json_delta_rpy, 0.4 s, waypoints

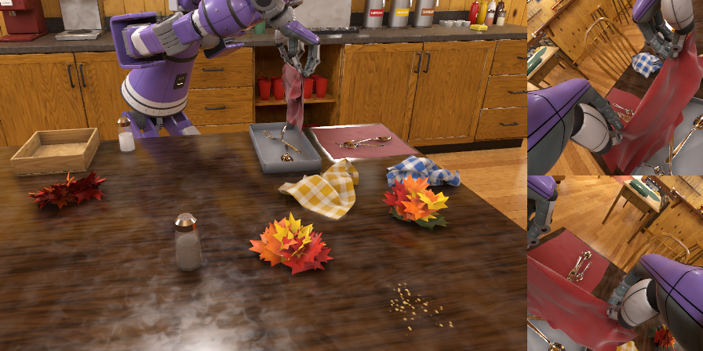R 692 -90 1025, 0 0 -100, 59 80 0, 0, tips 16 45 122, 20 57 126, 4 53 124, -12 50 122. L 564 12 1024, 0 0 -100, -91 -40 0, 0, tips 15 -45 121, 21 -57 125, 5 -55 124, -13 -54 122. Base. Camera 1350 -999 1258, -59 68 -44, 75 66 0

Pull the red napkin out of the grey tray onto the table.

{"right": {"position": {"x": -0.1, "y": 0.1, "z": -0.1}, "thumb": {"thumb_x": 1.8, "thumb_y": 18.1, "thumb_z": -8.5}, "index": {"index_x": 0.4, "index_y": -14.5, "index_z": -5.8}, "middle": {"middle_x": 0.6, "middle_y": -5.8, "middle_z": -2.9}, "ring": {"ring_x": 0.0, "ring_y": 0.6, "ring_z": 0.0}}, "left": {"position": {"x": 0.0, "y": 0.1, "z": 0.1}, "thumb": {"thumb_x": 3.0, "thumb_y": -16.0, "thumb_z": -7.7}, "index": {"index_x": -0.2, "index_y": 11.7, "index_z": -4.4}, "middle": {"middle_x": -0.6, "middle_y": 3.6, "middle_z": -1.5}, "ring": {"ring_x": 0.0, "ring_y": 0.1, "ring_z": 0.0}}, "base": {"forward": 0.2, "left": 0.0, "turn_left": 0.0}}
